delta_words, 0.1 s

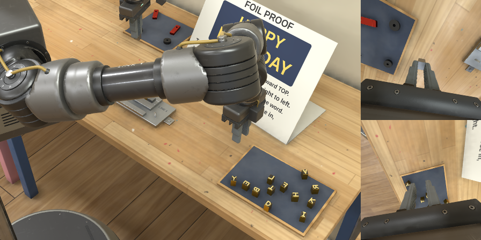R 153 931 878, 0 100 0, 65 0 76, 23. L -131 972 1354, 0 100 0, -44 0 -90, 15. Base. Camera 1055, 0 71 70, 100 -1 0

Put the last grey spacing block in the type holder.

R right 0 close 1 L left 5 down 2 near 66 cw 5 close 15 B500500500
